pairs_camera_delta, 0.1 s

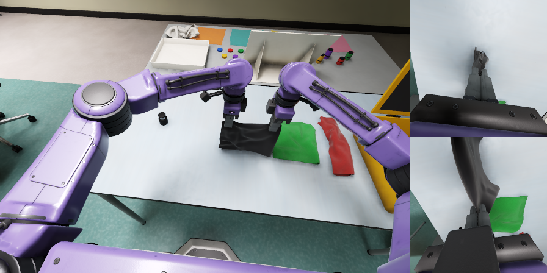R 245 -36 656, 1 58 81, 11 -81 58, 6. L 86 -50 665, 0 59 81, 11 -81 58, 5. Base. Head 6 54. Camera 684, 0 -58 -81

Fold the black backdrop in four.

R: position x=-4 y=+23 z=+8 rotation rx=+0.0 ry=-0.1 rz=+0.0 grip=-4 | L: position x=-4 y=+23 z=+8 rotation rx=-0.1 ry=+0.0 rz=-0.1 grip=+1
